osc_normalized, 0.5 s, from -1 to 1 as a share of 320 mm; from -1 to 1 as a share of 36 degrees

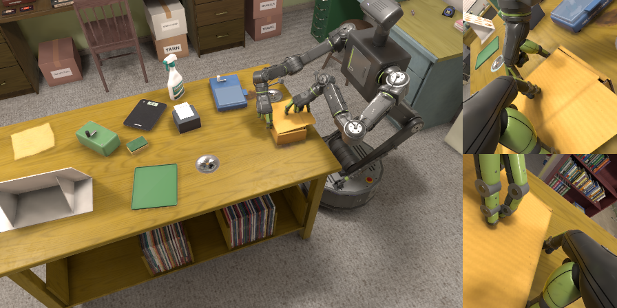R 570 -12 816, 1 0 -100, 14 99 1, 93, tips 15 -7 124, 24 101 126, 6 102 125, -10 40 66, -21 39 60. L 417 27 860, 3 0 -100, -98 21 -3, 96, tips 15 11 124, 24 -104 125, 6 -104 125, -10 -40 66, -21 -39 59. Base. Camera 1121 1221 2125, -18 -62 -76, -95 31 -3

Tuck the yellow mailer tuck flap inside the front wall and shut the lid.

[-0.001, 0.000, 0.001, 0.000, 0.000, 0.000, -0.95, 0.000, 0.000, 0.000, 0.000, 0.000, 0.000, 0.000, 0.000, 0.000, 0.000, 0.000, 0.000, 0.000, 0.000, 0.000, 0.003, 0.005, -0.063, -0.038, -0.159, -0.001, -0.99, 0.000, 0.000, 0.000, 0.000, 0.000, 0.000, 0.000, 0.000, 0.000, 0.000, 0.000, 0.000, 0.000, 0.000, 0.000, 0.000, 0.000, 0.000]
